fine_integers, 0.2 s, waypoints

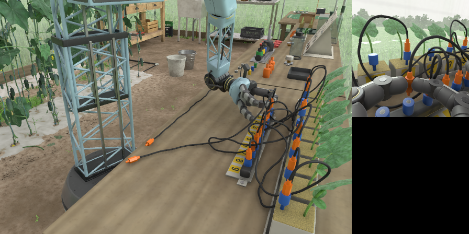R 744 241 92, 99 -11 -5, -11 -99 0, 5, tips 0 -16 158, 30 98 174, 0 12 161, -30 99 174. Base. Camera 1195 -618 495, -66 60 -45, 67 74 1
74418,24069,9190,22170,-1251,21174,473,0,-1625,15839,3034,9826,17428,0,1178,16126,-3034,9865,17444,0,0,0

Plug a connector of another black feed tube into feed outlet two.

74464,24046,9144,22179,-1242,21176,0,0,426,14491,3034,9506,17539,0,-2072,13677,-3034,9572,17537,-5,0,-1
